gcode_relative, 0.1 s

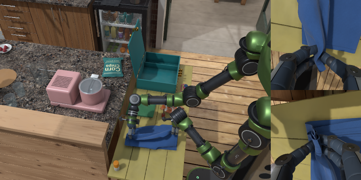R 662 -17 65, 0 32 -95, -3 -95 -32, 1, tips 0 -7 146, 12 11 146, -12 11 147. L 397 -62 121, 0 7 -100, 6 -100 -7, 0, tips 0 13 144, 12 -2 147, -12 -1 145. Base. Camera 438 921 1472, 14 -68 -72, -98 -20 -1

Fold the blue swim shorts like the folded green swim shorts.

T1 G91 G1 X0.0 Y-2.9 Z-2.0 A0.6 B-0.1 C0.2 S0.0
T2 G91 G1 X-0.1 Y-6.6 Z-6.8 A0.2 B0.1 C0.0 S0.0
